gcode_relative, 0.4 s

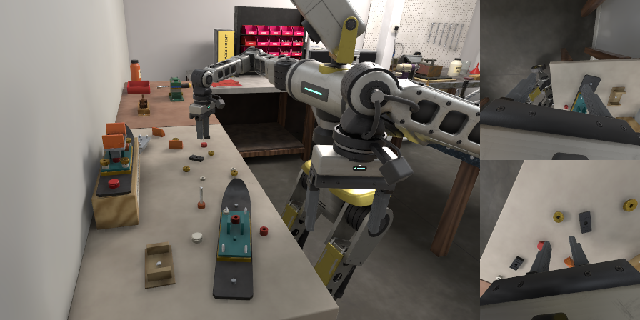R 287 -402 78, 0 1 -100, 75 66 1, 36. L 333 391 217, 0 0 -100, 90 -43 0, 88. Base. Camera 663 697 514, -40 -81 -42, -91 42 3

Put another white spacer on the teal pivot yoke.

T1 G91 G1 X-40.1 Y-92.2 Z0.2 A-0.1 B-0.3 C-21.3 S35.6
